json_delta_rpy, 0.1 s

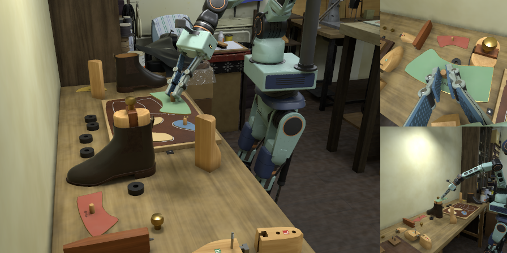R 475 507 285, 49 46 -74, 68 -73 0, 13. Base. Camera 581 1542 658, -13 -90 -42, -99 14 0

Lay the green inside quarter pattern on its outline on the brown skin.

{"arm": {"position": {"x": 1.0, "y": -23.1, "z": 5.2}, "rotation": {"roll": 0.0, "pitch": 0.0, "yaw": 0.3}, "grip": 0.00}}
